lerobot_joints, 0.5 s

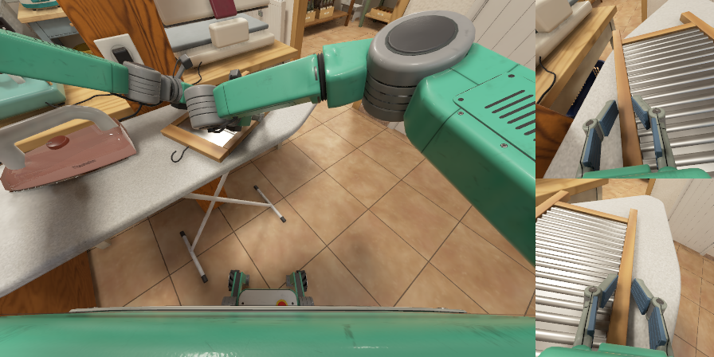R joints 96 -11 70 75 52 97 119, 597 40 152, 71 -41 -57, -50 -87 0, 23. L joints 114 34 41 95 27 13 92, 695 211 152, 71 -40 -57, -49 -87 0, 23. Torso joints 263. Base. Head 0 55. Camera 117 3 496, 57 0 -82, 0 -100 0
{"right_j1.pos": 95.9, "right_j2.pos": -11.2, "right_j3.pos": 70.2, "right_j4.pos": 75.1, "right_j5.pos": 51.7, "right_j6.pos": 97.4, "right_j7.pos": 118.6, "right_grip.pos": 20, "left_j1.pos": 114.0, "left_j2.pos": 34.4, "left_j3.pos": 41.2, "left_j4.pos": 94.8, "left_j5.pos": 27.4, "left_j6.pos": 13.4, "left_j7.pos": 91.9, "left_grip.pos": 20, "t1.pos": 263.4, "forward.pos": 0.0, "left.pos": 0.0, "turn_left.pos": 0.0, "pan.pos": 0.1, "tilt.pos": 55.0}

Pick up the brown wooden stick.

{"right_j1.pos": 95.9, "right_j2.pos": -11.3, "right_j3.pos": 70.3, "right_j4.pos": 75.0, "right_j5.pos": 51.8, "right_j6.pos": 97.4, "right_j7.pos": 118.5, "right_grip.pos": 43, "left_j1.pos": 114.0, "left_j2.pos": 34.4, "left_j3.pos": 41.2, "left_j4.pos": 94.8, "left_j5.pos": 27.4, "left_j6.pos": 13.3, "left_j7.pos": 91.9, "left_grip.pos": 43, "t1.pos": 263.4, "forward.pos": -0.1, "left.pos": -0.1, "turn_left.pos": 0.0, "pan.pos": 0.0, "tilt.pos": 55.0}
